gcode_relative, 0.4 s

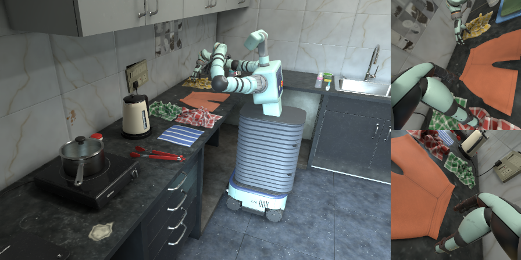R 622 -136 937, -1 0 -100, 26 96 0, 72, tips 13 -1 105, 18 80 107, 3 86 105. L 395 195 1088, 0 1 -100, -81 59 0, 78, tips 13 6 105, 18 -83 106, 3 -85 105. Base. Camera -191 1936 1597, 33 -83 -45, -93 -38 2

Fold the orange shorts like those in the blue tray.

T1 G91 G1 X2.8 Y3.7 Z-5.5 A-0.2 B-0.2 C0.8 S69.4
T1 M100 (thumb) 0.1 2.5 0.2
T1 M100 (index) -0.2 -0.4 0.5
T1 M100 (middle) 0.0 -2.8 0.0
T2 G91 G1 X-4.3 Y-71.6 Z-26.5 A-0.2 B0.2 C-11.0 S69.4
T2 M100 (thumb) 0.1 -4.1 -0.4
T2 M100 (index) -0.2 2.5 0.0
T2 M100 (middle) 0.0 4.9 0.0
